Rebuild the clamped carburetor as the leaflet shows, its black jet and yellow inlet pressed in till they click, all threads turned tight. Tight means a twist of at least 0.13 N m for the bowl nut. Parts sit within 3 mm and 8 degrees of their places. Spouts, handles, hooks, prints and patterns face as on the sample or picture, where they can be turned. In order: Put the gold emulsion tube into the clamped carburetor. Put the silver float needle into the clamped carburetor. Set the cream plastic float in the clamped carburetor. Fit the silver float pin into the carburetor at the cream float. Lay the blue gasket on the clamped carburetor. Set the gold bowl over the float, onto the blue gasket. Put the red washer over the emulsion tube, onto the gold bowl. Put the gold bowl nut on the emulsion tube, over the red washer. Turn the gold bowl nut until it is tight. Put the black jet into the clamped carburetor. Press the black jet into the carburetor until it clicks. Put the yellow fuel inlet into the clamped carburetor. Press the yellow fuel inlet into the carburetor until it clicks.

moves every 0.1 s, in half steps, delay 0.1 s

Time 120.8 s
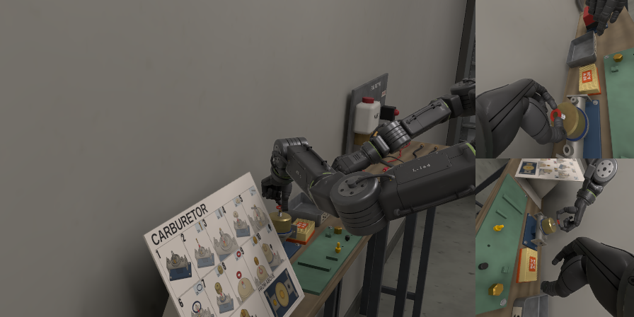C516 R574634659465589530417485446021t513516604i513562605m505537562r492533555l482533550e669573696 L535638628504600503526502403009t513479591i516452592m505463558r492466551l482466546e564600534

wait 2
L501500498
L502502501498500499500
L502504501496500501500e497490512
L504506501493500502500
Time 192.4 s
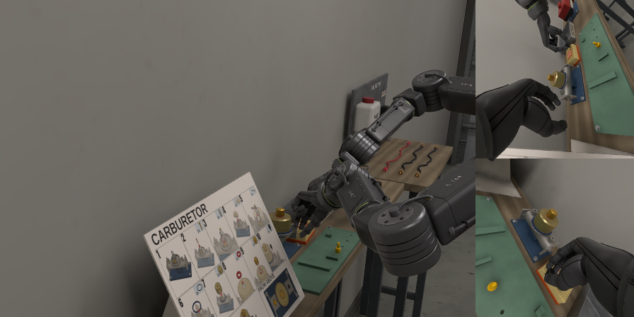C516 R559646644501600500400501502006t513528604i520547605m506548605r492535550l482534546e638568687 L544635588455589507513514402026t512480604i520441605m505441605r492466555l482467550e573597487

R405482470501520502500e422500439
R422484475499518502500
R443488481499514502500
R464492487499512502500
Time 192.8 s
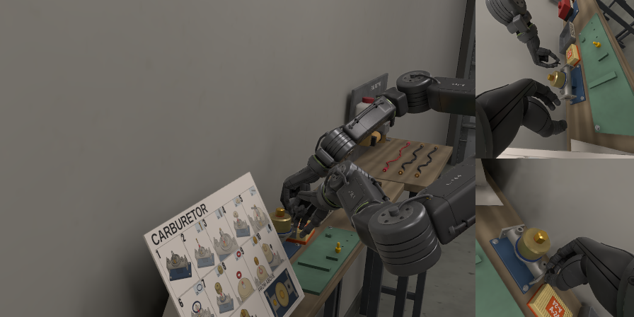C516 R542643639501600500401501514006t513528604i520547605m506548605r492535550l482534546e623568676 L544635587455589507513514402026t512480604i520441605m505441605r492466555l482467550e573596487

R481496494
hold
hold
hold
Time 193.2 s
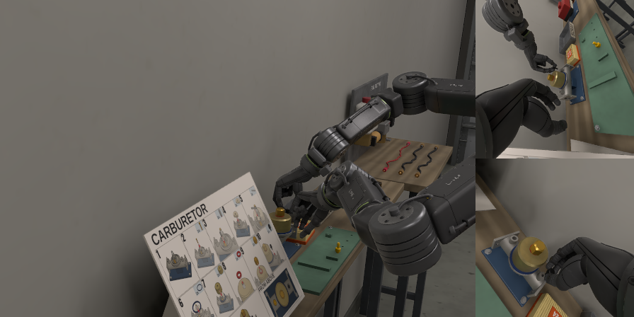C516 R540642638500600500401500517006t513528604i520547605m506548605r492535550l482534546e621569674 L544635587455589507513514402026t512480604i520441605m505441605r492466555l482467550e573596487

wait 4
R504498501
hold
hold
hold
R502500501501500498500
R502502501
R500506500501500496500
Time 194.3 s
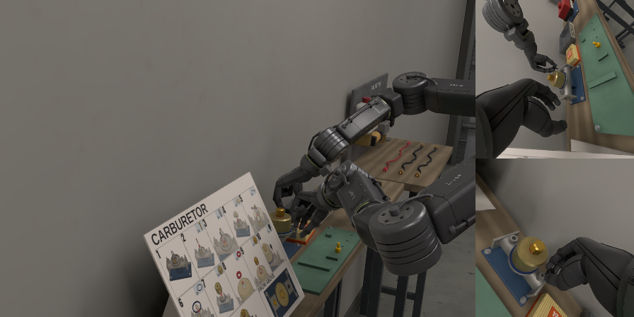C516 R540642639500600500401500517006t513528604i520547605m506548605r492535550l482534546e621569674 L544635587455589507513514402026t512480604i520441605m505441605r492466555l482467550e573596487

R501508498502500494500
R501510498502500492500
R501510498
R502510501
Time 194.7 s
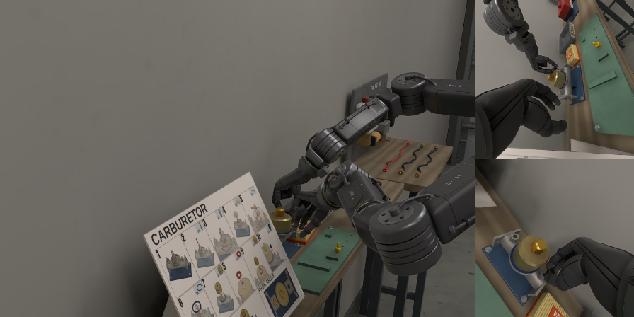C516 R539644638504600501402504517006t513528604i520547605m506548605r492535550l482534546e620569672 L544635587455589507513514402026t512480604i520441605m505441605r492466555l482467550e573596487

R502510501
R504512501
R502512501
R502510501
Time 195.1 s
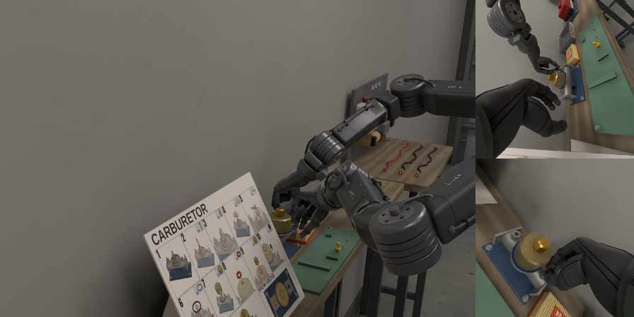C516 R539646638505600501402504517006t513528604i520547605m506548605r492535550l482534546e619570672 L544635587455589507513514402026t512480604i520441605m505441605r492466555l482467550e573596487

R502506499
hold
hold
R504500501
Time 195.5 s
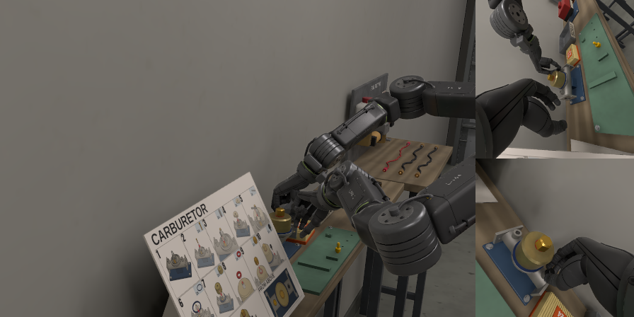C516 R539647638505600501402504517006t513528604i520547605m506548605r492535550l482534546e619571671 L544635587455589507513514402026t512480604i520441605m505441605r492466555l482467550e573596487

hold
hold
Rt500503499i500499500m500498499
Rt499500500i500499500m500499500
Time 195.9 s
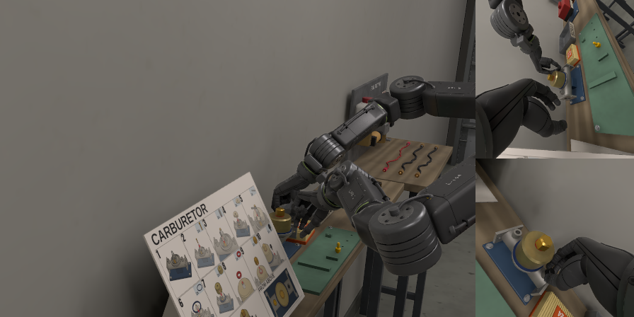C516 R539647638504600501402504517006t513528604i520547605m506548605r492535550l482534546e619571671 L544635587455589507513514402026t512480604i520441605m505441605r492466555l482467550e573596487

Rt500499500i500501500m500501500
Rt500498500i500502500m500502500
Rt500498500i500503500m500503500
Rt500497500i500503500m500503500
